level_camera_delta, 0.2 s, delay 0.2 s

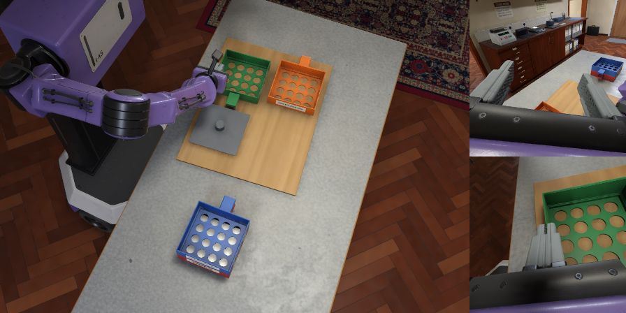R -12 1250 915, 25 57 79, 95 0 -30, 2. L 132 956 982, 38 7 -92, -90 28 -34, 94. Base. Camera 2101, 3 89 45, 100 -3 0

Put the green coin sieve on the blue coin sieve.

R500478500500500500498 L500500500 B500500500
